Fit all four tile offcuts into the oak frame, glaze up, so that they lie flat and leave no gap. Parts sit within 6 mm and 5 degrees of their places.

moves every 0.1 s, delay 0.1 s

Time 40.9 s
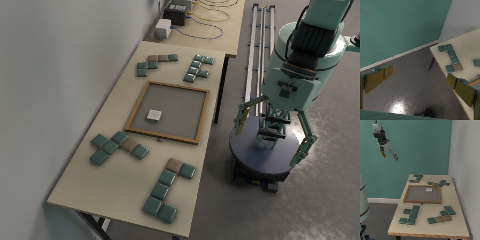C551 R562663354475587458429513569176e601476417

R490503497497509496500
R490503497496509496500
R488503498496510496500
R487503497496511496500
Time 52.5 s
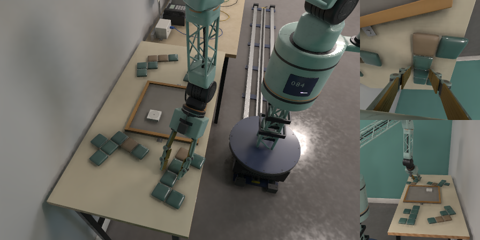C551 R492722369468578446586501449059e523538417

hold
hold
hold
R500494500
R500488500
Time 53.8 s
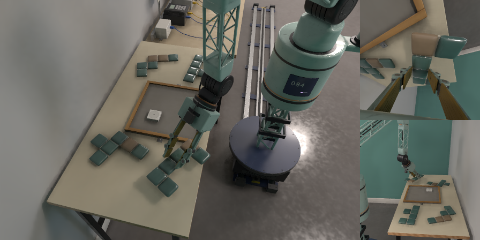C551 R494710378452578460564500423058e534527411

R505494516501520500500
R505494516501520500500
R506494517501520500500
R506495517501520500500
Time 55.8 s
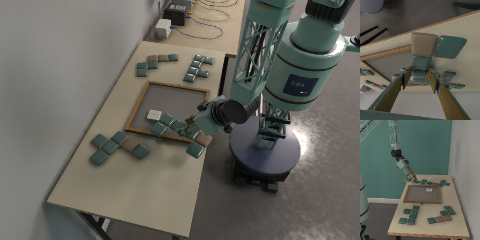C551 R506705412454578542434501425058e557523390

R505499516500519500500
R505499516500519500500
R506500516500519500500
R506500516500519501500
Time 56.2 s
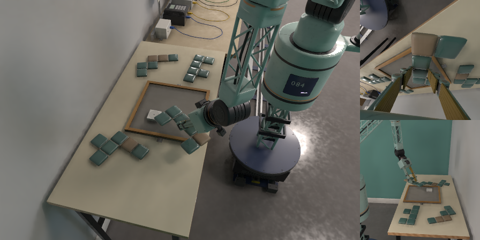C551 R508705418467578553416502446058e553524392

R505500516500519501500
R505500516500519500500
R505501516500519500500
R506501516500519501500
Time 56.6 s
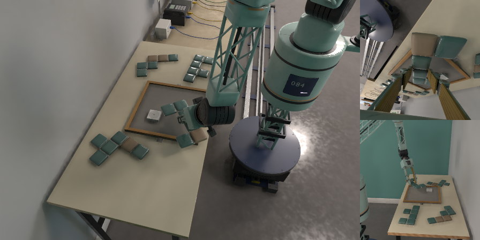C551 R510706425484578561404502472058e547526396

R506501516500519501500
R506502516500519500500
R505503516500519500500
R505504516500519500500
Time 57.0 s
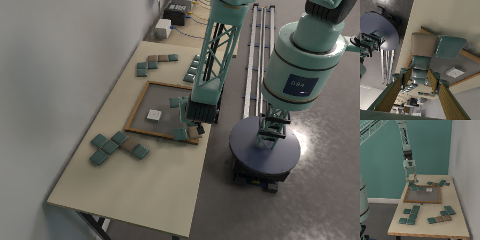C551 R513707432501578563400501500058e540529402

R505505515500517501500
R505506513500516501500
R504506510500512501500
R502506507500508500500
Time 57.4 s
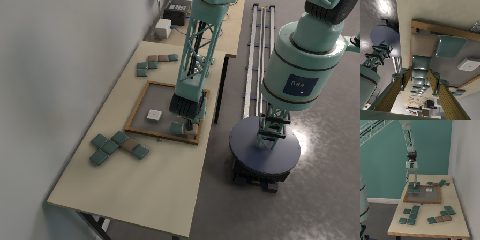C551 R515710437515578561403501523058e533532408

R501506504500505500500
R501505502
hold
R500500500500500501500
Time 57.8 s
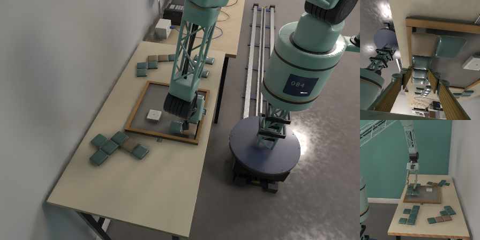C551 R515713438518578560404501527058e530535409

hold
hold
hold
hold
R500500499
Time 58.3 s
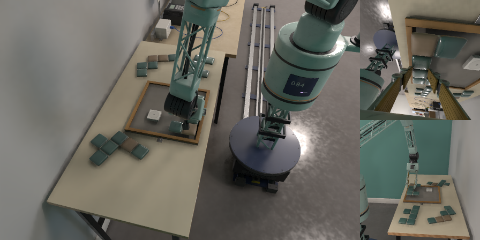C551 R515713438518578560404501527058e530535409

R500502499
R499504499500500501500
R499504500
R499503500
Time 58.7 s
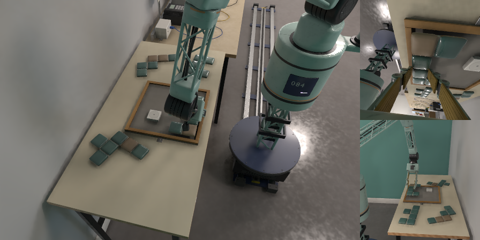C551 R515714438518578560404501527058e530536408

R500504499
R500504499
R500504499
R500503499
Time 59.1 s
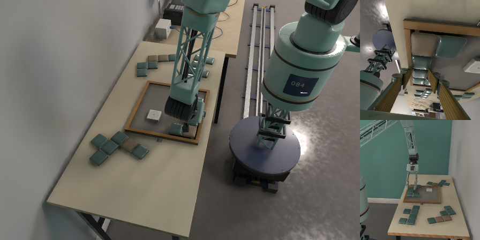C551 R515717438518578560404501527058e529538408

R500503499
hold
hold
hold
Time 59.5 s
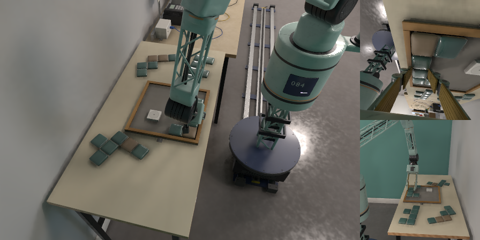C551 R515718438518578560404501527058e529539407

R500500500500501500521
hold
hold
hold
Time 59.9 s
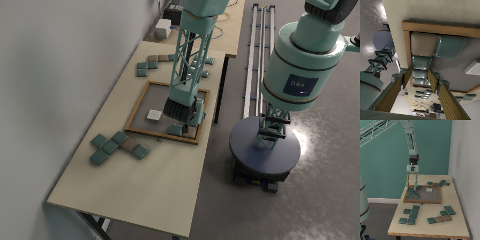C551 R515718438519578560404501528069e528539408

hold
hold
hold
hold
R500490500499500501500
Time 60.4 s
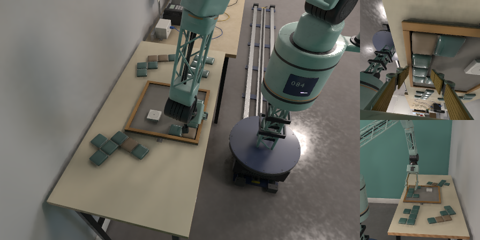C551 R515718438518578560404501528080e528539407

R499479502498500502500
R496470511495503504500
R492469522492506505504
R488473532489509506500
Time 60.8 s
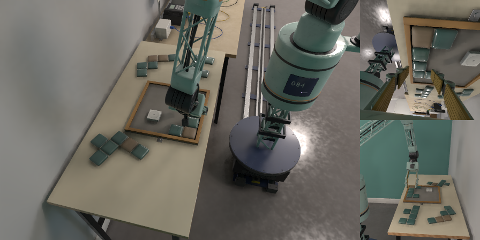C551 R513708442516582554405497532080e532526416

R487479536487511507512
R485486538487512508500
R485489539487512508511
R485491539488512508500
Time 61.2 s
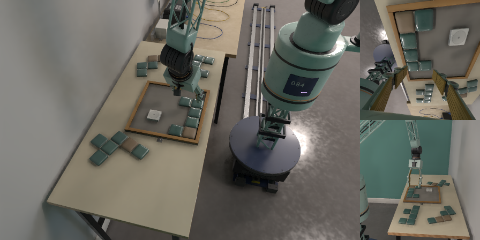C551 R508701457513593536412494547101e531510442

R484493539489513509514
R485494539489513510500
R485495539490512510515
R485496540490512510500
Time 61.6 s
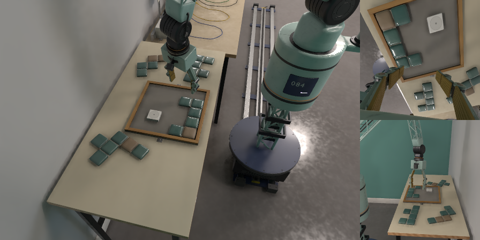C551 R502698474505598518423492564124e530502466

R483497539490513510515
R484497540491513511500
R483498541491513512510
R484499541492512512500
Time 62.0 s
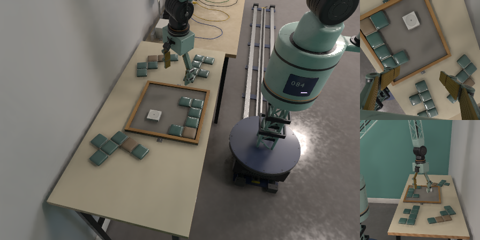C551 R495698490493600505438492578146e531499488

R482498542492512512500
R480498542492513512500
R478498544492513512500
R479500545493512513500
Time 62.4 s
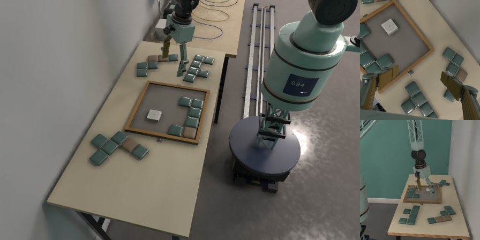C551 R488698508477597495455493589146e531500508

R480502546493512513500
R480504546494512514500
R478506547494512514500
R478508547495512515500
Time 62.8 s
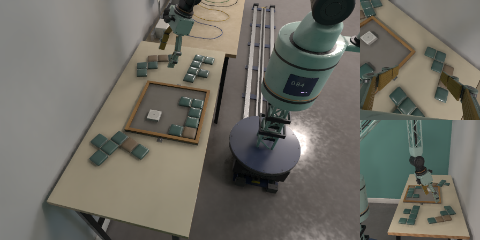C551 R480699527459591491471496596146e531506529

R477510547495512515500
R478512543496511514500
R480514537497509513500
R484515526498506510500
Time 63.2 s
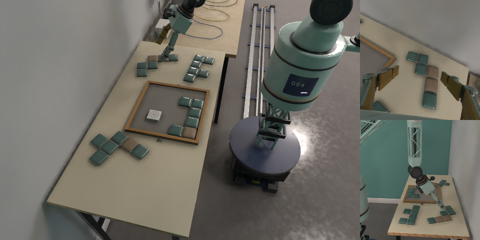C551 R471704545442581493487499599146e528517547

R488514516499504506500
R492510508500502503500
R496507502500501502500
R498504500
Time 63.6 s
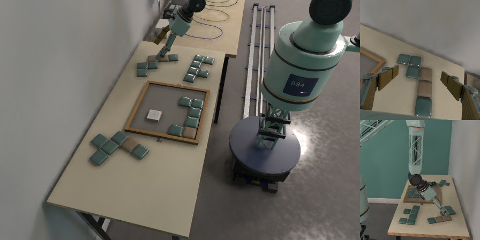C551 R467708549437578493490501599146e525524553

hold
R500501500
hold
R500501500
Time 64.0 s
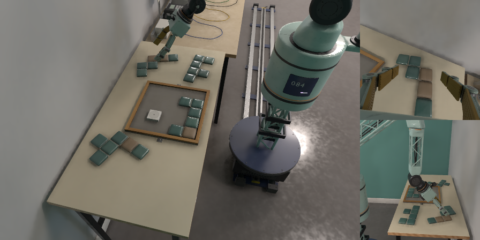C551 R467709549437577494490500600146e524525553

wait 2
R494506499501501500500
R488514499
R486523498500501500500
R490526500500501500500
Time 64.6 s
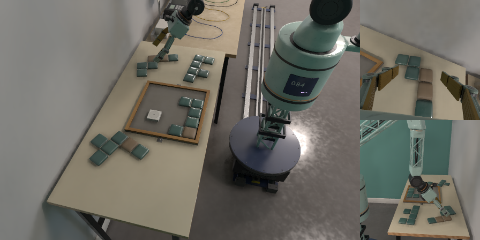C551 R464713549437577494491500600146e520530552

R495523500
R497518500
R499511500
R500507500
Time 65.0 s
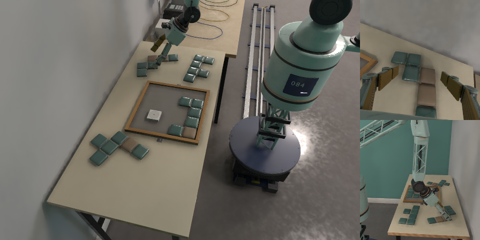C551 R462721549437578495492500600146e516538553

hold
hold
hold
R500500500500501500462
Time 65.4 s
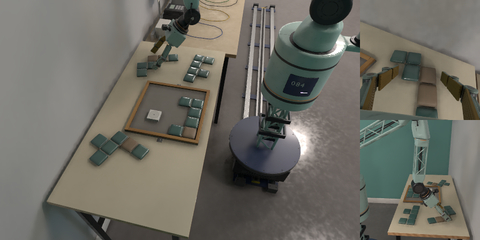C551 R462722549437577495492500600146e516539553

hold
hold
hold
hold
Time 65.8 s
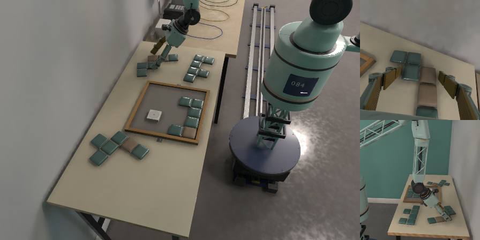C551 R462722549437577495493500600121e516539552

hold
hold
hold
R500495500
R500488499500499500500
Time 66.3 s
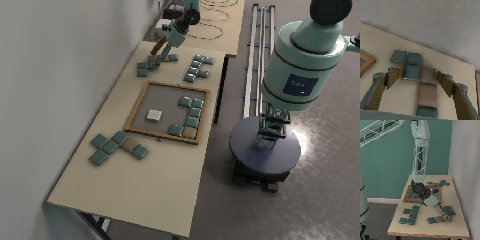C551 R462722549437577495493500600120e516538552

R501482496500497500500
R502480492500494500500
R502480484500489500500
R503484478499485500500
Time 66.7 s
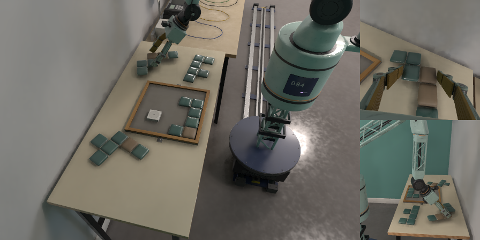C551 R462715545438578491484499599120e519531551

R504487474499482500500
R505490472499480501500
R505492471499479501500
R505493471498480500500
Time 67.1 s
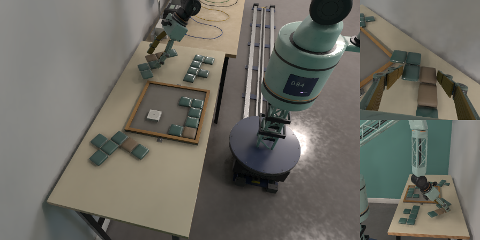C551 R464711534443578475458498591120e522528550

R505494471498480500500
R505494471499480500500
R505494471499480500500
R505494471499480500500
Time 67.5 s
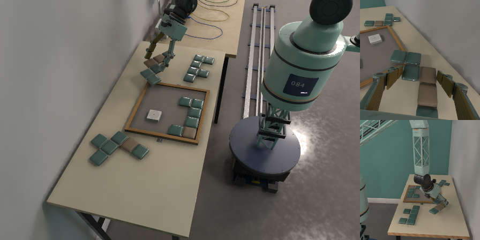C551 R466709522453578459434499575120e522526549

R504495471499480500500
R504496471499480500500
R505496471499480500500
R505496471499480501500
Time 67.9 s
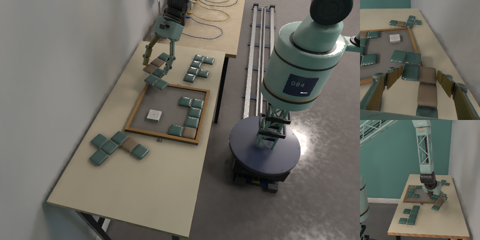C551 R468708510467578447415500553120e520526544

R505496470499480500500
R504497471499480500500
R505497471499480500500
R505497471499481500500
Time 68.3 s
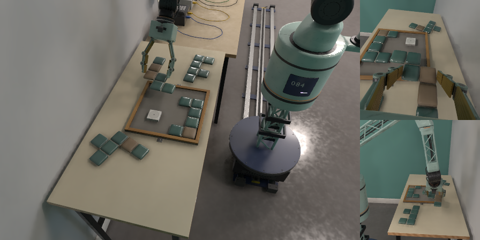C551 R470707497484578440403500526120e516528537

R505497471499481500500
R505498471499481500500
R505499471499480500500
R504498472499481500500
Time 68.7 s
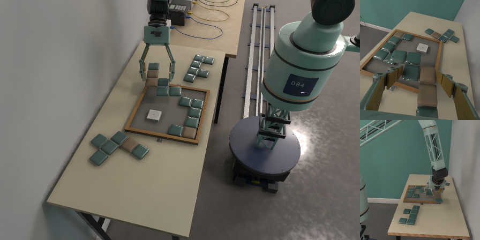C551 R472707485502578437400500497120e511531527

R504498472500481500500
R504498471500481500500
R505499471500481500500
R505499471499481500500
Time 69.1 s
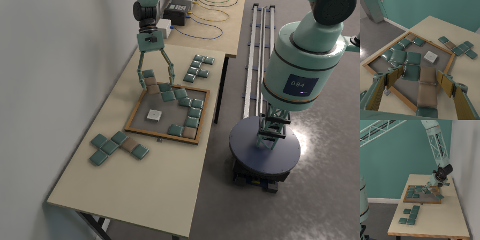C551 R473706473520578441405501469120e507534515

R504500471499481500500
R504500471499481500500
R505500472499481500500
R505500472499481501500
